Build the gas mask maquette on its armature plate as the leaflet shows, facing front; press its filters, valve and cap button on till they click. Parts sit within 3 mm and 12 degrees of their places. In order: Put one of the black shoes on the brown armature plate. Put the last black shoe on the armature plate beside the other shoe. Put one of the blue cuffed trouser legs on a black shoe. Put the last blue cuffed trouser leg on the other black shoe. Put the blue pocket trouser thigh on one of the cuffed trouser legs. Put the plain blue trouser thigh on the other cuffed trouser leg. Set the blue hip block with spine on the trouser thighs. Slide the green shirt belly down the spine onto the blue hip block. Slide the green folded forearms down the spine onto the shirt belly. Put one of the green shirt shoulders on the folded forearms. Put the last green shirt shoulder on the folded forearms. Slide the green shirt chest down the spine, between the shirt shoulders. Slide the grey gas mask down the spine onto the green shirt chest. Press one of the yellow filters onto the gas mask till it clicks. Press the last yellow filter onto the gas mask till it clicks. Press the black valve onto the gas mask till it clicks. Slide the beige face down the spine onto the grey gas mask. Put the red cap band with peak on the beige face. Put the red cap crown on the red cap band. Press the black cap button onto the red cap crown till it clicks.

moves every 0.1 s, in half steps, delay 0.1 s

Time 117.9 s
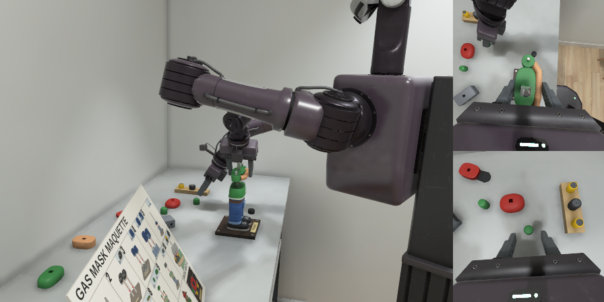C513 R480622598451586510520500598052e584535578 L516589547510589544598500479055e481511448

L504524499
L503510497
hold
hold
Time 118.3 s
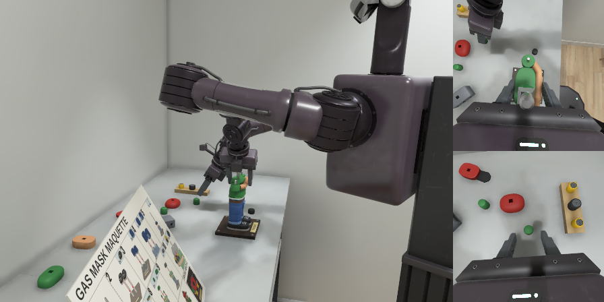C513 R480622598451586510520500598052e584535578 L516595547509589545598500479055e481514449

L503498500500500500510
hold
hold
hold
hold
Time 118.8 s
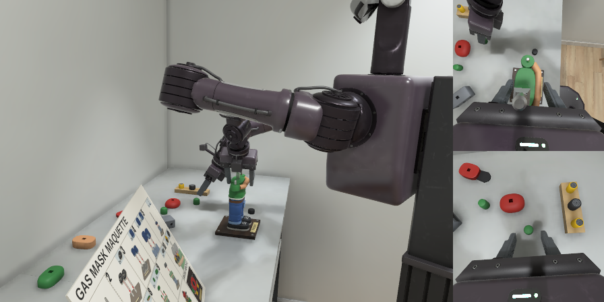C513 R480622598451586510520500598052e584535578 L516595547510589545598500479065e481514449

hold
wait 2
R496514501500502500500 L499476484
R489530502 L494458470
R486532499 L484462447
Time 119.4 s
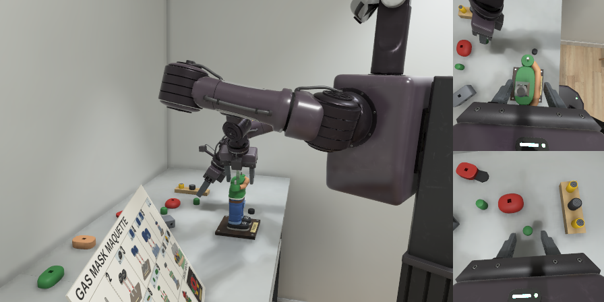C513 R479625599451587510521500598052e583536577 L515592545509589545598500479065e481513448

R486528499 L474484431
R489522500 L476518435
R492518500501500499460 L481550450
R496510501500500500460 L487560466
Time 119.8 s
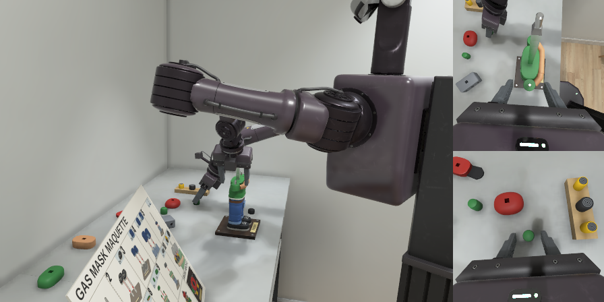C513 R476631599451587510521500598052e577541570 L510592532510589545598500479065e480513433

R500506500500500500460 L492552474
R504500502501502501460 L496540481e499512490
R506496497501500501465 L498528486
R507496499500500500500 L499514493
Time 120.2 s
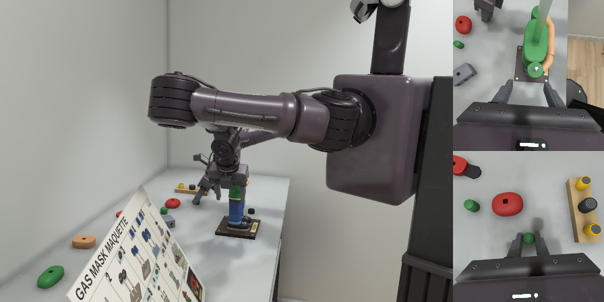C513 R475633599451587511521500598024e575543567 L508603527510589545598500479065e479518428

L502504496
hold
hold
hold
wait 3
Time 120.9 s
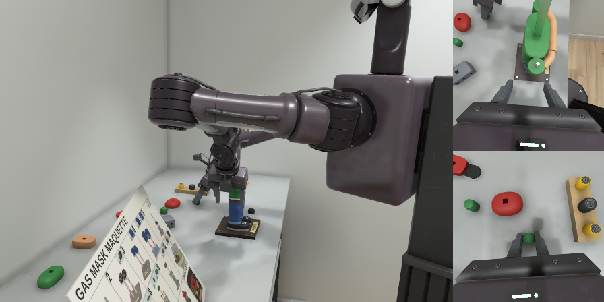C513 R475633599451587511521500598024e575543567 L507604526510589545598500479065e479519427

R506496497 L504498502
hold
hold
hold
R509474497500498500500
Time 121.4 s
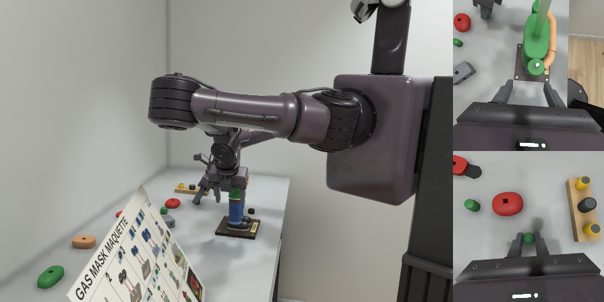C513 R475632599451587511521500598024e575543568 L508604526510589545598500479065e479519427

R514450492500496500500
R533436480499488499500 L503498500
R554434464500478497500
R567428454500472497500
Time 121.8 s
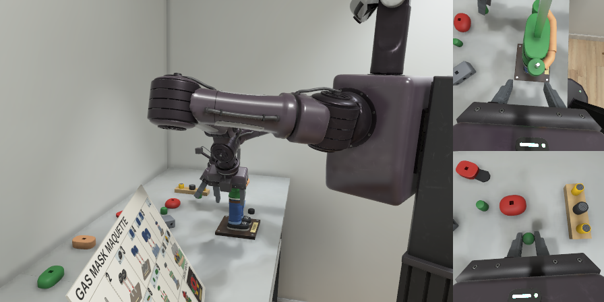C513 R478624597451587509517500599024e581536575 L508604526510589545598500479065e479519427

R574426448499468496500
R579428444499464496500
R580430442497464497500
R579428444497464497500
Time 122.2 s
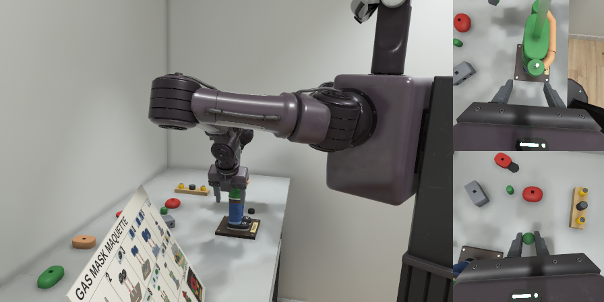C513 R493608586452588498494499600024e599524587 L508604526510589545598500479065e479519427

R577428445499464499500
R573432446497466500500
R568438450497468500500
R561446457499472501500
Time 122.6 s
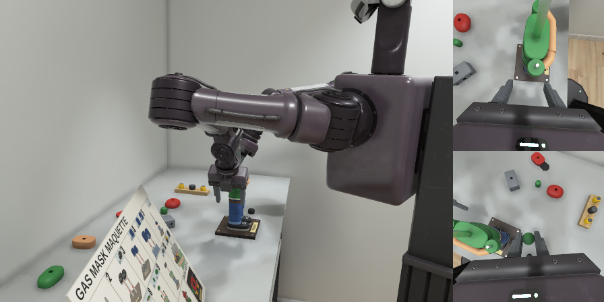C513 R509593575454588485468500595024e615516591 L508604526510589545598500479065e479519427

R552452460499474501500
R545460464499478501500
R534470469499482501500
R515488475499488501500
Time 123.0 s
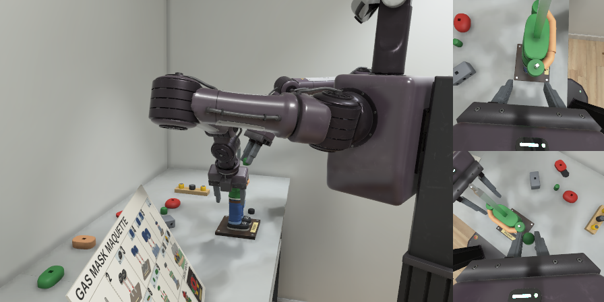C513 R521582566457587476451499587024e625513592 L508604526510589545598500479065e479519428

R499504482
R496508487
R497502494500498500500
hold
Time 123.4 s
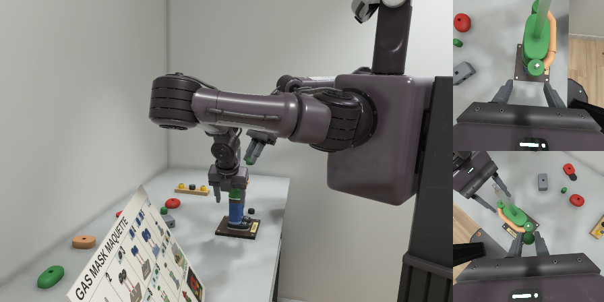C513 R522582562458587473446500584024e626513592 L508604526510589545598500479065e479519428

hold
hold
hold
R500500500
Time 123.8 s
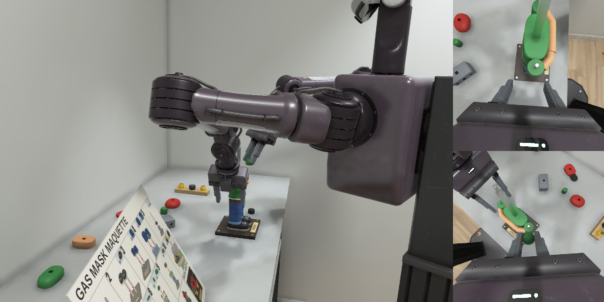C513 R522582562458587473445500584024e626513592 L508604526510589545598500479065e479519428

hold
hold
R501500499
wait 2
R482502487e476494498
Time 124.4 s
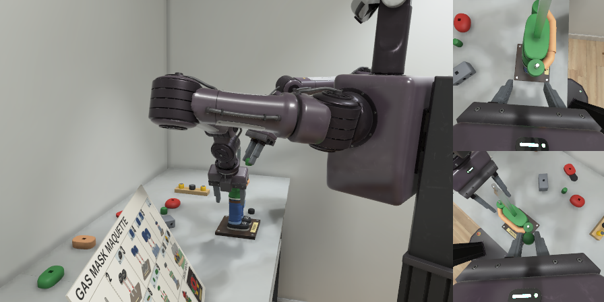C513 R522582562458587473446500584024e625513592 L508604526510589545598500479065e479519428

R467510476e454496494
R470520476e458504496
R482530484
R495528494
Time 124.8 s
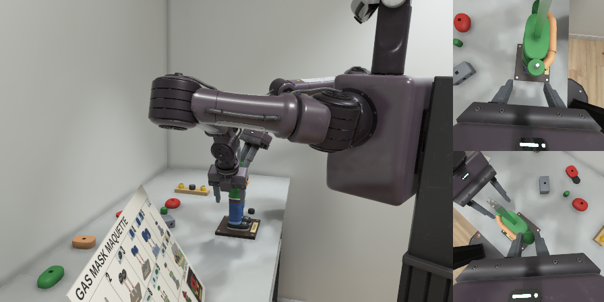C513 R516585558458587473445500584024e619512591 L508604526510589545598500479065e479519428

R501522499
R503510500
hold
hold
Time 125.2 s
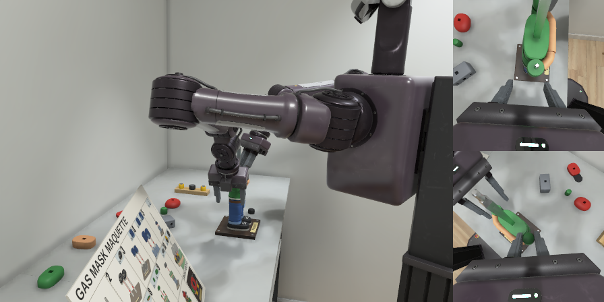C513 R516590558458587473446500584024e617515591 L508604526510589545598500479065e479519428

R501498499500500500511
hold
hold
hold
hold
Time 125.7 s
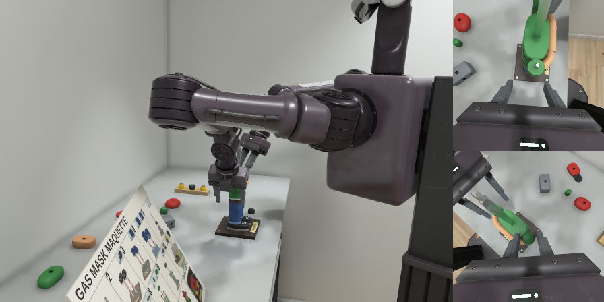C513 R516589558458587473446500584035e617515591 L508604526510589545598500479065e479519428

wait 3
R514480503 L487498483
R528462507 L472498466
R547470498 L465498456
R560488485 L465500453
